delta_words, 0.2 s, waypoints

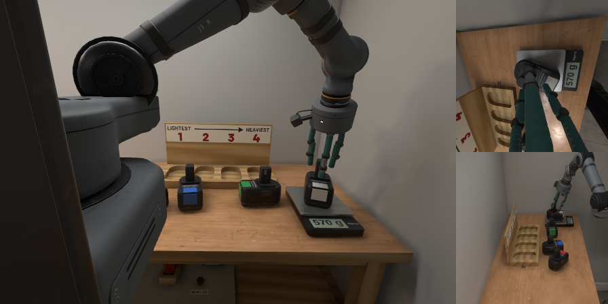R 282 218 583, 12 94 32, 67 16 -73, 54. Base. Camera 363, 1 30 95, 100 -2 0

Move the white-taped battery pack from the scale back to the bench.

R up 1 tipaway 0 close 1 B500500500
